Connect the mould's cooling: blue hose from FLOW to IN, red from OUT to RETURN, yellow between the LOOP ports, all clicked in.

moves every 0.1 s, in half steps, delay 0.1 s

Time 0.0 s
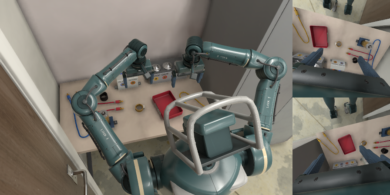C553 R543696416500600500403500477110e616651398 L491701421501600500403501478110e445659362

hold
R511502494500504500500
R530504484502512501500
R552506471504524501500
R568506462506532500500
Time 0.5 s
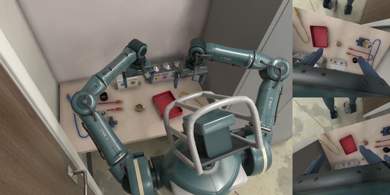C553 R547696413500600501402500482110e619651397 L491701421501600500403501478110e445659362

R576508459506536500500
R578510459506538500500e579504456
R578510459506538500500e576506452
R579508458505538498500e572512453
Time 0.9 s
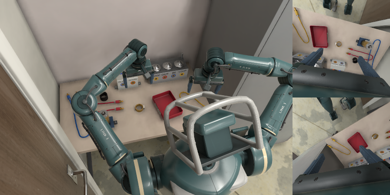C553 R564698405500600506400500509110e635652389 L491701421501600500403501478110e445659362

R571508461505536498500
R557508469505534498500
R536504480503524499500
R516502493
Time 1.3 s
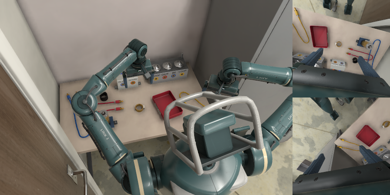C553 R577700397503599510406499534110e649655380 L491701421501600500403501478110e445659362

hold
R499500502
hold
B501500496
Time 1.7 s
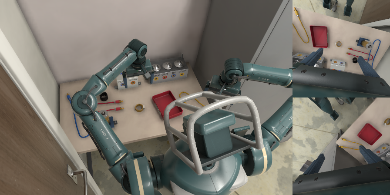C553 R578700397503600509407500536110e650656379 L491701421501600500403501478110e445659362

B502502485
R500500500 B504503470
B507504455
B509505443
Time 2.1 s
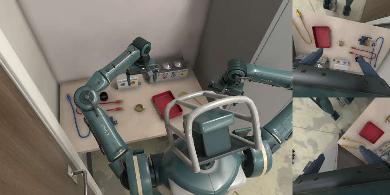C553 R582700396504600509409500541110e652656376 L496701425501600500401501484110e446659367

B510507434
B511507428
B511507426
B511507427
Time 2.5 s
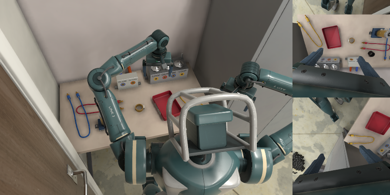C553 R594700391506600508419500559110e659656358 L516701436501600500400501503110e455659389

B510507431
B509506439
B508505450
B506503462
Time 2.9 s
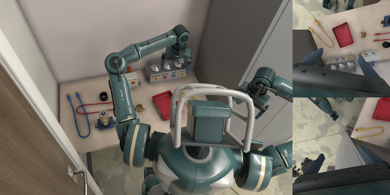C553 R605700384507600507432500573110e662656338 L537701444500600499403501523110e469659410

B504502477
hold
hold
hold
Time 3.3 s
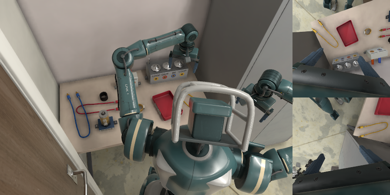C553 R609700382507600506436500577110e663656331 L544701445500600499404500528110e475659417

hold
hold
E504500
E524500
E553500
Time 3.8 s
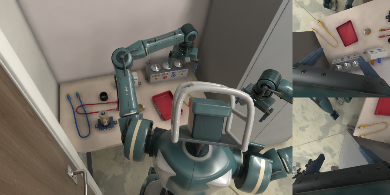C553 R608700382508600506436500577110e663656331 L544701445501600500404501528110e475659417

E581500
E592500
E581500
E552500
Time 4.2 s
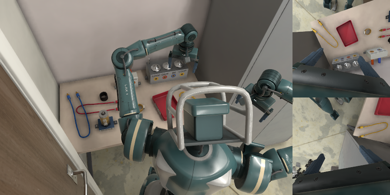C553 R608700382508600506436500577110e663656331 L544701445501600500404501528110e475659417

hold
hold
hold
hold
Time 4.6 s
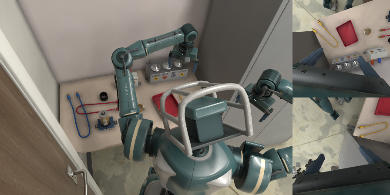C553 R608700382508600506436500577110e663656331 L544701445501600500404501528110e475659417

hold
hold
L475508500500498500460
L447518501500494500460
L419526503500490500460
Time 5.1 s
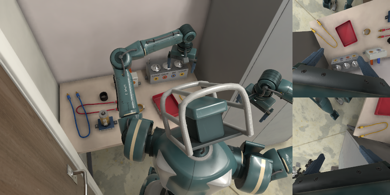C553 R609700382507600506436500577110e663656331 L541703445500600500404501527101e473659417

L404530504500486500460
L398532504500486500460e410524473
L396532504502486501460e412524467
L396532502502486501464e417530464
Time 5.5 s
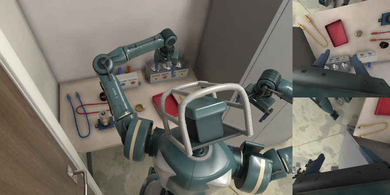C553 R608700382507600506436500577110e663656331 L520709446501600500402501518065e456664413

L398532504500486500500e421538464
L398532504500486500500e429538460
L398532504499486502500
L398532502501486503500
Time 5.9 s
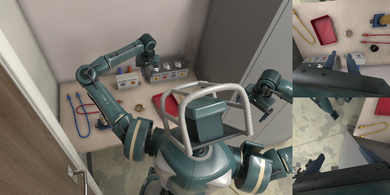C553 R608700382507600506436500577110e663656331 L498716447501600501400501507034e439671405

L398534502502486501500
L396534504502486501500
L396532504499486502500
L398532504499486502500
